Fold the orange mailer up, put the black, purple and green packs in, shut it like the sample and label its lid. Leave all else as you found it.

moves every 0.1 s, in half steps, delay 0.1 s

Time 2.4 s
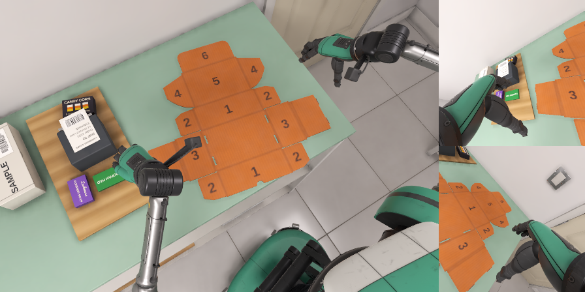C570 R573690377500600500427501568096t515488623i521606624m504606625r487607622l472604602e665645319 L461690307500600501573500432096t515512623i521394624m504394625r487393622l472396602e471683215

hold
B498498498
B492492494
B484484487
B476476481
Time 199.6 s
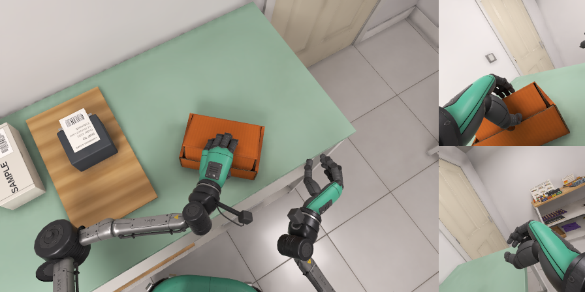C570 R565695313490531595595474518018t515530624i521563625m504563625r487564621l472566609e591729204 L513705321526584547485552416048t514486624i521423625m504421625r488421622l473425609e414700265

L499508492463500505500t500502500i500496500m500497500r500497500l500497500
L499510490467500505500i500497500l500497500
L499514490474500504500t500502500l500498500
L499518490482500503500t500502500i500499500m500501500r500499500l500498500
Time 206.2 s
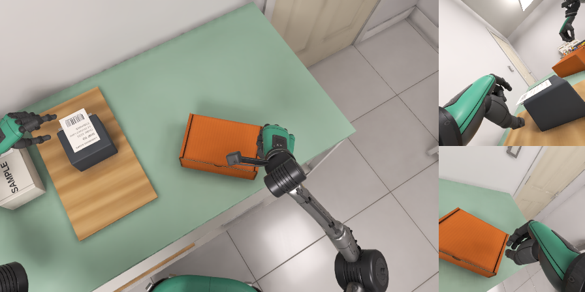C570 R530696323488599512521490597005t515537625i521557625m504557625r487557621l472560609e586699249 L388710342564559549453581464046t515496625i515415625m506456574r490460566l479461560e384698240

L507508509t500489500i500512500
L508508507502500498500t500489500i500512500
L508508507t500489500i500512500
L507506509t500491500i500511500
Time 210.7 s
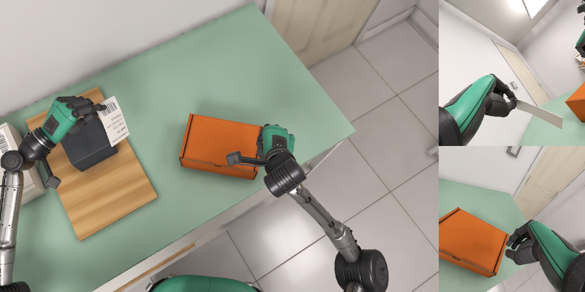C570 R530696323488599512521490597005t515537625i521557625m504557625r487557621l472560609e586699249 L435685344564546561467589469000t513456623i519448625m506455563r490457556l478458551e384708230

L607502496504490496500e508506507
L605500496504490496500e505496514
L605500496504490496500i498517491e502486524
L607500496504490496500
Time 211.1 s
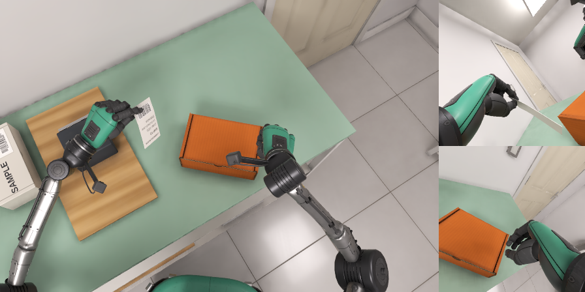C570 R530696323488599512521490597005t515537625i521557625m504557625r487557621l472560609e586699249 L457685343561543567471590469000t515455623i523449625m506455563r490457556l478458551e385708233

L605500496504488496500
L602500498504488496500t512485494i501515493e504446556
L600502498504488496500i502514494e523468560
L598504498504490498500
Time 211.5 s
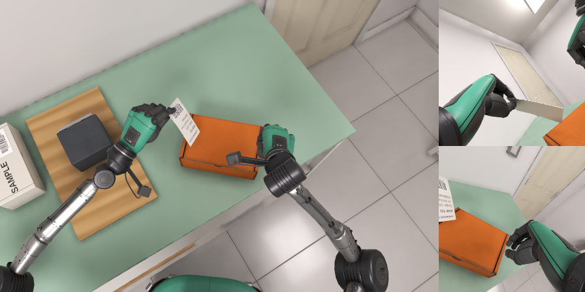C570 R530696323488599512521490597005t515537625i521557625m504557625r487557621l472560609e586699249 L479685342557539573476592469000t513456623i517448624m506455563r490457556l478458551e387699244

L562502499
L522500500500498500500
hold
hold
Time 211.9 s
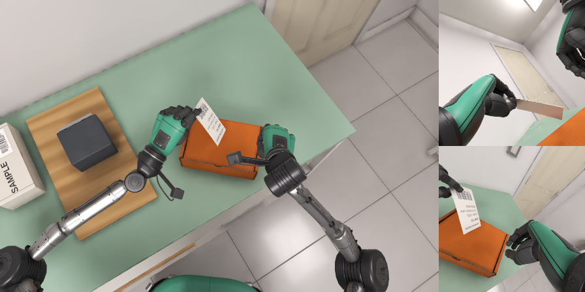C570 R531696323488599512521490597005t515537625i521557625m504557625r487557621l472560609e586699249 L490685342554538575478593469000t513456623i518448625m506455563r490457556l478458551e390699248

hold
hold
B500498502
B500491508
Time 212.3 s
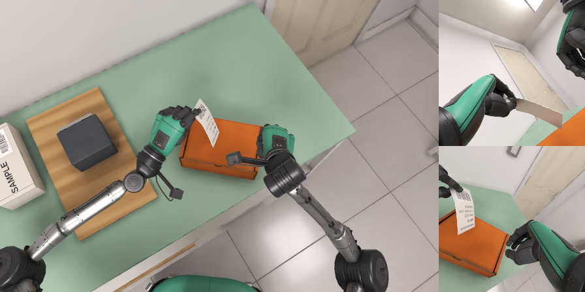C570 R530696323488599512521490597005t515537625i521557625m504557625r487557621l472560609e586699249 L490685342554538575478593469000t513456623i518448625m506455563r490457556l478458551e390699248

B500482516
L506498498 B499472525
B499464532
B500455540
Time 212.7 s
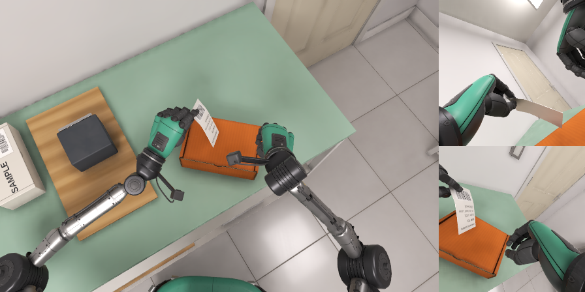C570 R531696324488599512516490598005t515537625i521557625m504557625r487557621l472560609e592699254 L489686341550538578480593468000t513456623i518448625m506455563r490457556l478458551e397699240

B500448546
B500443551
B501439555
B501436558
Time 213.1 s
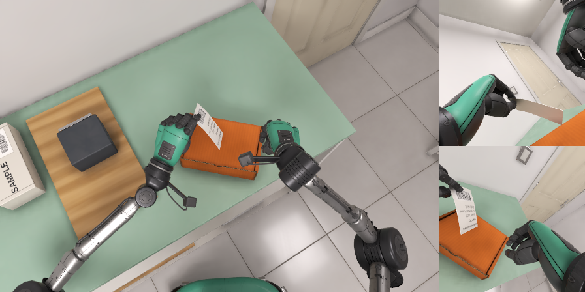C570 R534696326486599510503490599005t515537625i521557625m504557625r487557621l472560609e604699266 L491685337539538584484593466000t513456623i518448625m506455563r490457556l478458551e413699224

B501435559
B501435558
B501437557
B501440554
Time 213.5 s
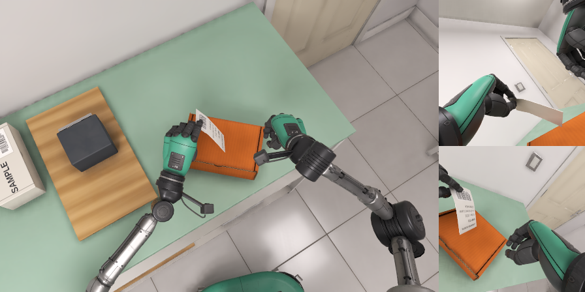C570 R537696330484599507484490598005t515537625i521557625m504557625r487557621l472560609e616699282 L492685333523538590491593464000t513456623i518448625m506455563r490457556l478458551e434699209

B500445550
B500451544
B500458538
B500466531
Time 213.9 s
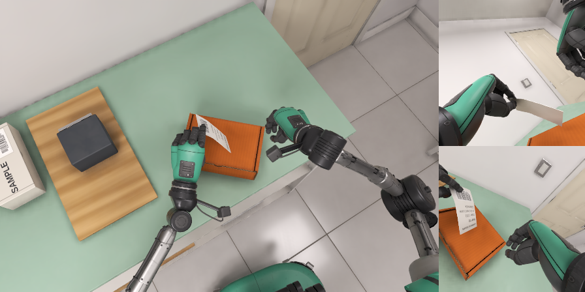C570 R539696333484599505473490596005t515537625i521557625m504557625r487557621l472560609e623699296 L494685330512538592495593463000t513456623i518448625m506455563r490457556l478458551e452699200

B499475523
B499484514
hold
hold
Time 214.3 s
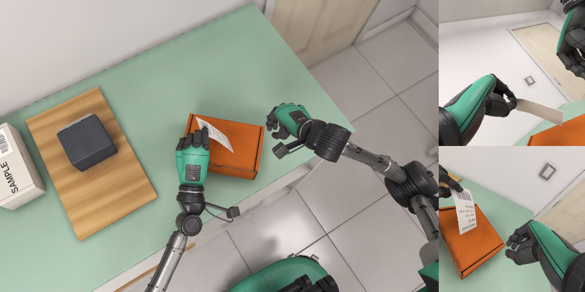C570 R540696334483599504467490594005t515537625i521557625m504557625r487557621l472560609e625699301 L495685329506538592497593462000t513456623i518448625m506455563r490457556l478458551e459699197

hold
hold
hold
L504500502500500498500
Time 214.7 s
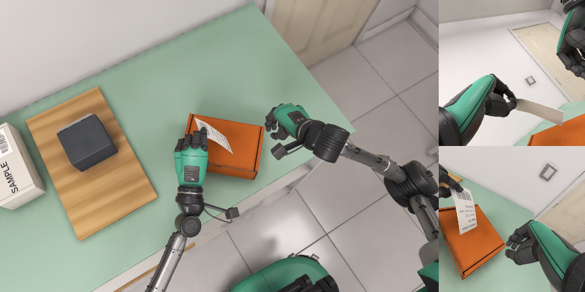C570 R539696334484599504467490594005t515537625i521557625m504557625r487557621l472560609e625699301 L494685329507538592497593462000t513456623i518448625m506455563r490457556l478458551e459699197

L506508506499502484500
L509518513500502470500
L513522517499502462500
L515524519499502460500
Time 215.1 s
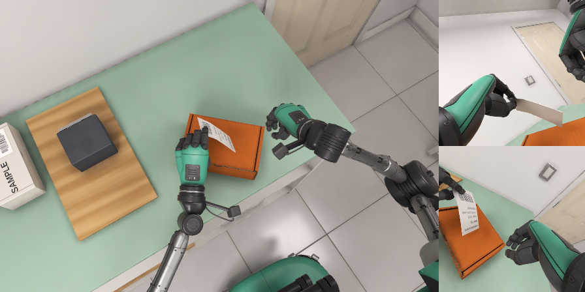C570 R539696334484599504467490594005t515537625i521557625m504557625r487557621l472560609e625699301 L496688331513537592510592462000t513456623i518448625m506455563r490457556l478458551e462704199

L513522519499502460500
L513528515501502464500
R496500500 L509534511500502476500
R490502499 L504540504499502488500
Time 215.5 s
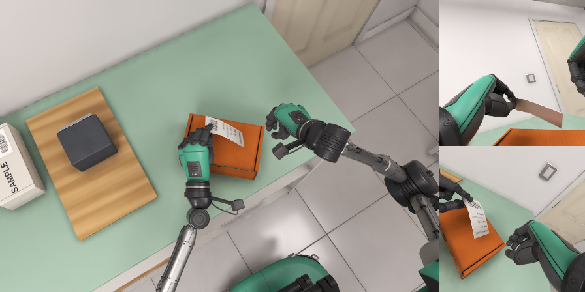C570 R539696334484599504467490594005t515537625i521557625m504557625r487557621l472560609e625699301 L499693334524532592533586461000t513456623i518448625m506455563r490457556l478458551e468712202

R466508497 L496542496500500496500
R442516497 L491540487
R422522496 L489538485
R412524497 L489532485e522528480
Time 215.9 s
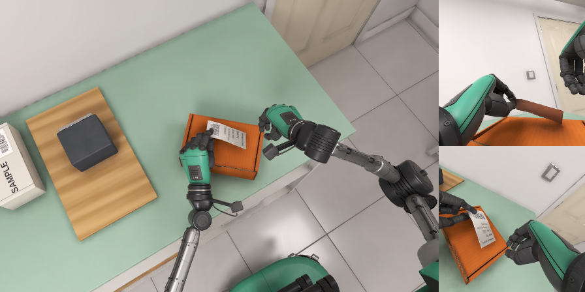C570 R531698334484599504467491594005t515537625i521557625m504557625r487557621l472560609e617699300 L498702333525532591536585461000t513456623i518448625m506455563r490457556l478458551e472718198

R412526497502502502500 L491530487
R420528498 L493526489
R444528496 L494516494
R470530498 L498506498
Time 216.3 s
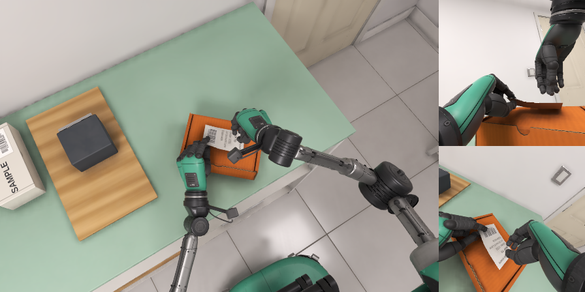C570 R513704334483599505468490594005t515537625i521557625m504557625r487557621l472560609e605698298 L496708331525532591536585461000t513456623i518448625m506455563r490457556l478458551e476723195

R490532499
R498532498
R498530498
R498528498
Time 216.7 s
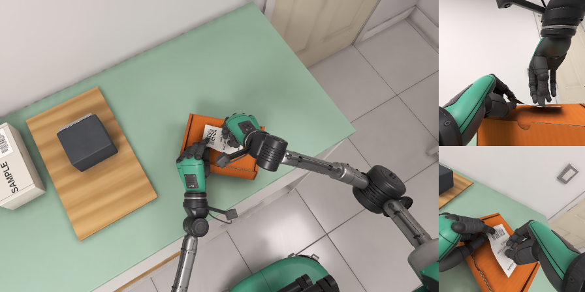C570 R511710333483598505468490594005t515537625i521557625m504557625r487557621l472560609e605701297 L496708331525532591536585461000t513456623i518448625m506455563r490457556l478458551e476723195

R500522498
hold
hold
Ri500499500
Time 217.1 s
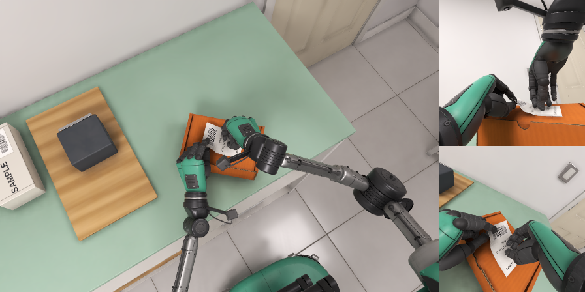C570 R511711333482598506468489594005t515538624i521558625m504557625r487557621l472560609e605702296 L496708331525532591536585461000t512456623i518448625m506455563r490457556l478458551e476723195

Rt501498500i499498500 Lt510488495i501511495
R500520502 L498496502t503496499i500504499
Lt500501500i500499500
R500522502t501498500 L496494500i500498500
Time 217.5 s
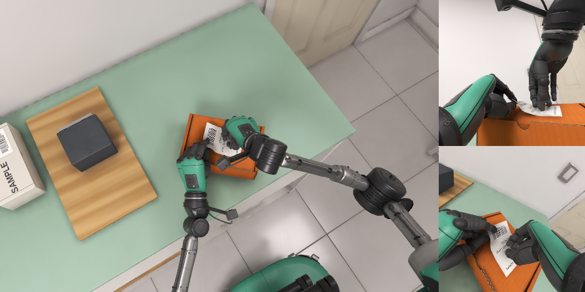C570 R511711333482598506468489594004t515537624i521557626m504557625r487557621l472560609e605702296 L496708331525532591536585461000t511457623i518449625m506455563r490457556l478458551e476723195

R500524502 Lt501501500i500497500
Ri500499500 L494496502t501500499i500497500
L490498501t501504499i499493500m500500502r500501501l500501501
Rt501501500i500499499 L482498501t503508499i498489500r500501502l500500503
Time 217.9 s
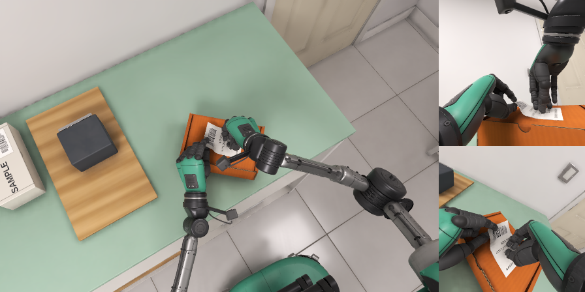C570 R511712333482598506468488594004t515537624i520556626m504557624r487557621l472560609e605702296 L496707331525532591536585461000t512463624i518446625m506455563r490457556l478458551e475722195

Rt501506498i500497498m500499500 L472500500t503508500i498491501m500501507r500500505l500501504
Rt501510497i500495498 L466500497t503506500i499496501m500501504r500501504l501502506
Rt501511496i500495498m500498499 L464500497t501502500i499500501m500501507r500501507
Rt501511496i500495498 L462494497i499501500m500500505l501501502
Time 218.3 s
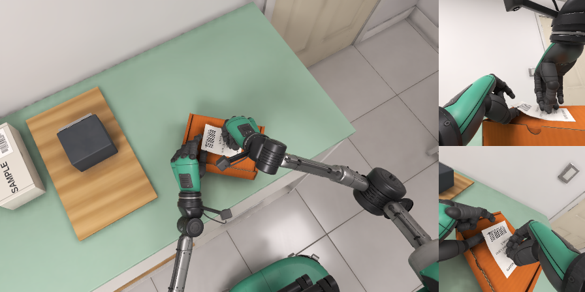C570 R510712333482598506467488594000t515542622i521553624m505555623r487556620l472560609e605702296 L491707331525532591536585461015t519476625i516436626m506456568r490459560l478460556e476723194

L460486497t495493499m500500505r500501504l500500502
Rt501507497r500503502 L464476497t494491498r500500502
Rt501506498 L468468498t493490498
Rt501505498i499495499 L478476498t493489498r500500501
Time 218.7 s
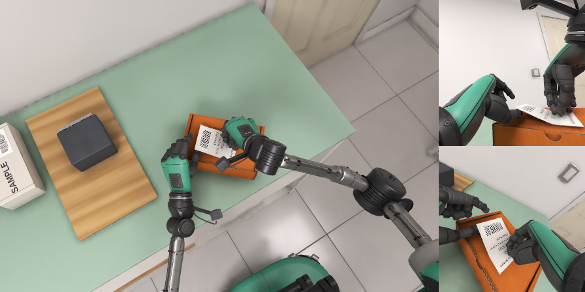C570 R511712333483598506467488594000t515545621i521554624m505552622r488554619l472560609e605702296 L485703330525531591536585461014t518476625i515437626m506457574r490460565l478460559e473720194

Rm500502502 Lt494489498l501501501
Ri500496499 Lt495489498
Rt501504499
Rt500493503i500504501m499505503r499504502 L496500502t498492498
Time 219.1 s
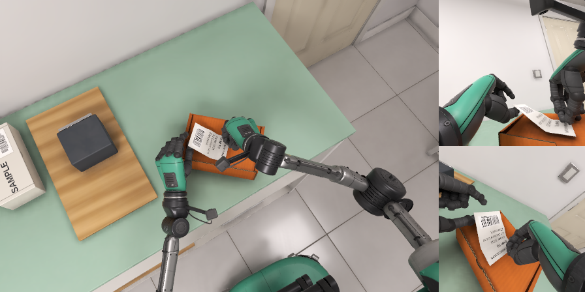C570 R511712333482598506468488594000t515544622i521553624m505553622r488554620l472560609e605702296 L484701330525532591536585461008t513469624i515437626m506457574r490460566l479461560e472719194

Ri500505501m499506504r499505503 Lt499494499
Rt500492503i500503501r499506503 L500502502t503503501
Rt500491503m499507505 Lt503506502
Rt500491503m499508505r499507503
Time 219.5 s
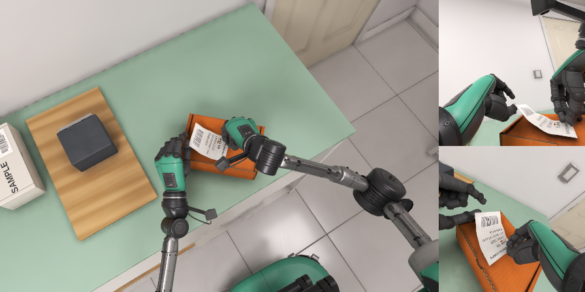C570 R511712333482598506468488594000t515542623i521557625m504554623r488555620l472560609e605702296 L483701330525531592536585461004t513465624i515437626m506457574r490460566l479461560e471719194

Rt500490503
Rt500489503m500509505
Rm500510505r500506502 L498504504
Rt499488503m500511505 L500512504500500504500
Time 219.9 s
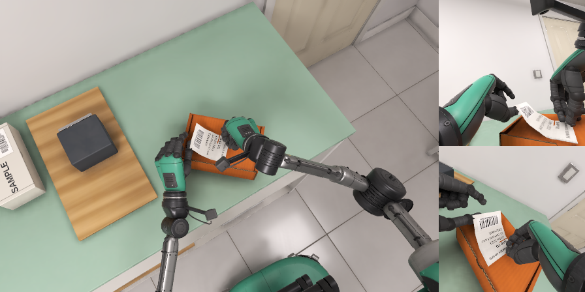C570 R511712333482598506468488594000t516541624i521557626m504554624r487557622l472560609e605702296 L483701330525532592536585461008t515469625i515437626m506457574r490460566l479461560e472719194

Rt499488502 L500522504499500510500
Rt499488502m499512505 L500526504501500516500
Rt498488502 L502522504500500522500e494496498
Rt498488502m499512505 L504514502502500526500e484486497
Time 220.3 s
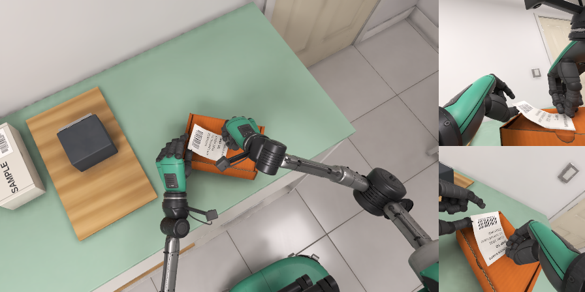C570 R511712333482598506468488594003t516538624i521557626m504555625r488559622l472560609e605702296 L483705330521533592526588462008t515469625i515437626m506457574r490460566l479461560e473721194

Rm499512505r499503501 L506512502502498528500e486484497
Rm499513505r499502501 L506508502502498528500
L508506503500498528500
Rr500500501 L508504503500500528500
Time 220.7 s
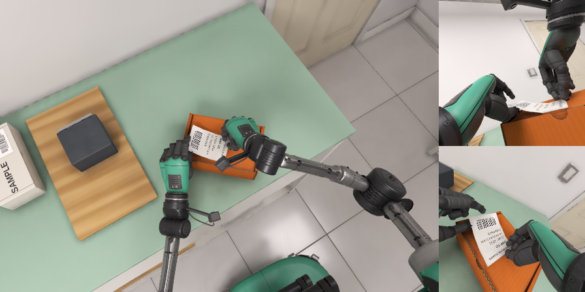C570 R511712333482598506468488594006t515536624i521557626m504556625r487560622l472560609e605702296 L485706330514535592511592463008t515469625i515437626m506457574r490460566l479461560e471718193

Rm500512505 L510504503500500526500
Rr500499500 L508504503502500526500
L508504503502498524500
Rt498493502r500499499 L504502502501498516500
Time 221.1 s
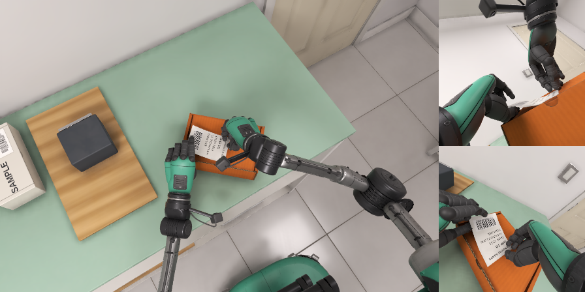C570 R511712333482598506468488594008t516535624i521557626m504557625r487560623l472560609e605702296 L486707330506536593493593464008t515469625i515437626m506457574r490460566l479461560e470717193

hold
Rt497494502r500498499
Rt497494502 L498502504
hold
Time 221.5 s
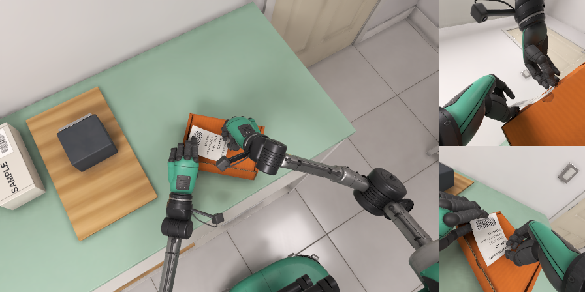C570 R511711333482598506468489594007t516535625i521557626m504558626r487558622l472560609e605702296 L487707329504536593489593464008t515469625i515437626m506457574r490460566l479461560e470717193

hold
Rt497494501m499510504 L498504506
L495506508
Rm499509504
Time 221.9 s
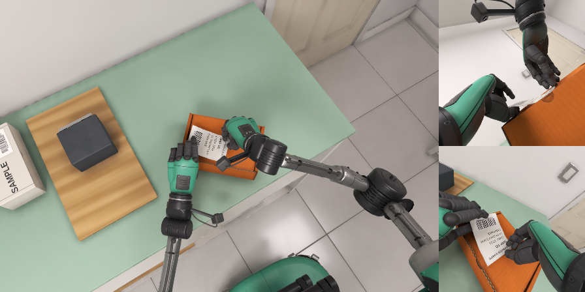C570 R511711333482598506468489594007t515536625i521557626m504558626r487557622l472560609e605702296 L487707330504536593489593464008t515469625i515437626m506457574r490460566l479461560e470717194

Rt497495501m499509503 L496504504
hold
Rm500508503
R500524504t497495500
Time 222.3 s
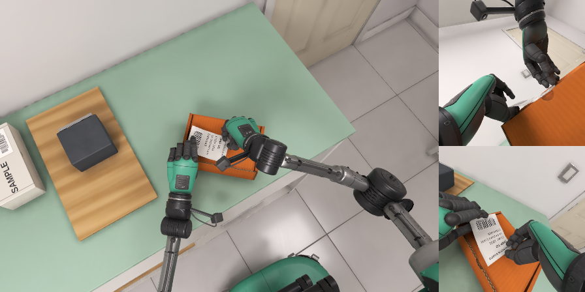C570 R511711333482598506468489594007t515536625i521557626m504559626r487557622l472560609e605702296 L486707330504536593489593464008t515469625i515437626m506457574r490460566l479461560e470716194

Rm500507503 L496502500
L496502494
Rm500507503 L497502490
Rt496496501m500506503 L497502490
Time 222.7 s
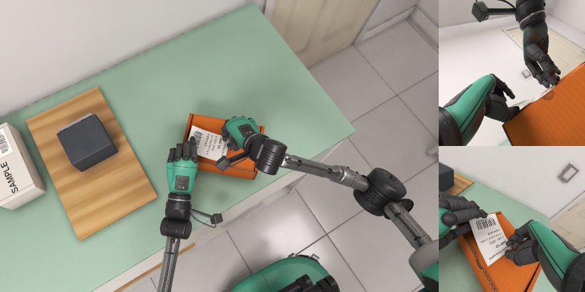C570 R511712333482598506468489594007t515535624i521557626m504558625r487557622l472560609e605702296 L486707329504536593489593464008t515469625i515437626m506457574r490460566l479461560e469716192

Rt496497501
hold
hold
Rm500505503 Lt500493500i500505500
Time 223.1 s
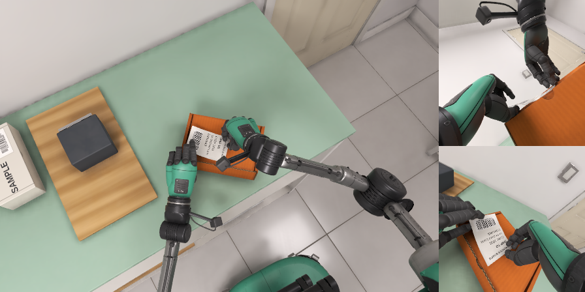C570 R511712333482598506468489594007t515536625i521557626m504559626r487557622l472560609e605702296 L486707327504536593489593464008t515469625i515437626m506457574r490460566l479461560e469716191

hold
Rt496497500m500504503 Li500506500
Lt500494500i501506500
Rt496498500 Lt500495500i501506500
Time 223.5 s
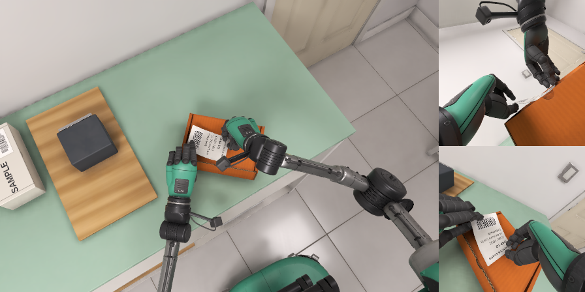C570 R511712333482598506468489594007t515535625i521557626m504558626r487557622l472560609e605702296 L486707327504536593489593464000t515462625i516443626m506457574r490460566l479461560e469716191

Rm500504503 Lt500494500i501506500
Lt500496499i500504499
Rt496499500m500504503 Lt501492497i501508497m500500499r500500498l500499498
Lt501488495i502512495m500500497r500500497l501500497
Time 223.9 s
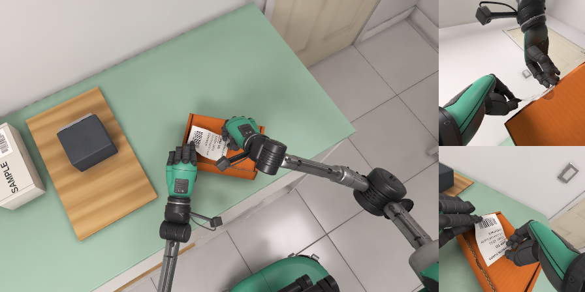C570 R511712333482598506468488594007t515535624i521557626m504558626r487557622l472560609e605702296 L486707327504536593489593464000t515459625i516446626m506457574r490460566l479461560e469716191

Rt496500500m500503503 Lt501487495
Lm500500497r500500497l501500497
R502516502t496501500 Lm500500497r500500497
R504500500 Lm500500497l500500498
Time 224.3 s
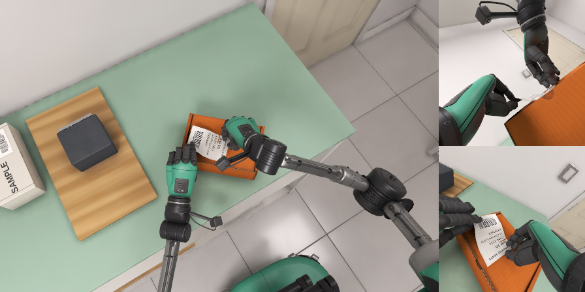C570 R511711333482598506468488594007t514535625i521557626m504557626r487557622l472560609e605702296 L486707327504536593489593464000t515458624i516447625m506456570r490460563l479461556e469716191

R518490497m499504502 Lm500500497r500500497l500500498
R541486495t502501500m499503501e533500511 Lm500500497l500500498
R559488491t503501500m500499499 Lm500500497r500499497l500499498
R563496489t503501500m500497498 L502498498
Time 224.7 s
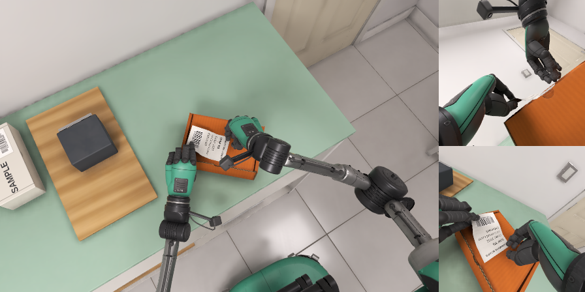C570 R516710332483598505468489594008t512536625i521557626m503561628r487557622l472560609e611702298 L485708328504536593489593464000t515458624i516447625m506456567r490460559l479461554e469717191

R553508490 L504494498i502511496m500500497r500499498l500499498
R535518495t501500500 L508490501
R516520497m500499499 L512482501
R506510498 L516476501t502489496m500499499r499499499l500499499
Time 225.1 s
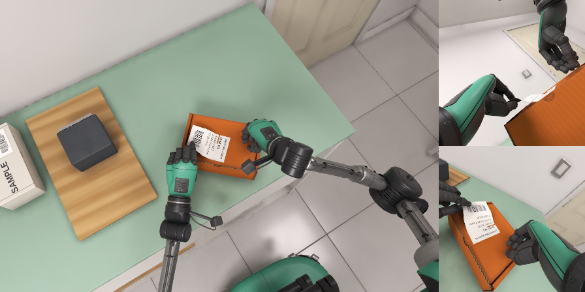C570 R525711330482598505468489594005t514537625i521557626m504558626r487557622l472560609e618705297 L487706328504536593489593464000t515457624i517447626m506456564r490459557l478459552e471719191

L516472501
L516468501500502500500t501491497i501509496
L512476501t501494498i501506498r500498499
Rm501499500 L506488498500500500500t501496499i501505499m500500502r500499501l501500501
